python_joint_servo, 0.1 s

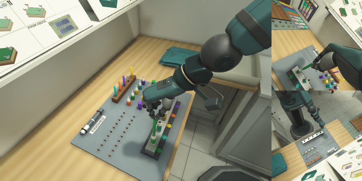R joints -19 18 124 -1 0, 536 179 1013, 3 1 -100, 94 33 3, 0, tips 15 38 125, 16 53 126, 6 43 74. Torso joints 682. Camera 434 451 1383, 38 -62 -68, -87 -49 -4
arm.servo_j([-0.331, 0.321, 2.164, -0.023, -0.005])
arm.gripper.move(0.000)
arm.move_thumb(0.015, 0.038, 0.125)
arm.move_index(0.016, 0.053, 0.126)
arm.move_middle(0.006, 0.043, 0.074)
torso.move(0.682)

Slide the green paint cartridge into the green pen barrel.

arm.servo_j([-0.330, 0.324, 2.165, -0.026, -0.005])
arm.move_thumb(0.015, 0.041, 0.125)
arm.move_index(0.016, 0.050, 0.125)
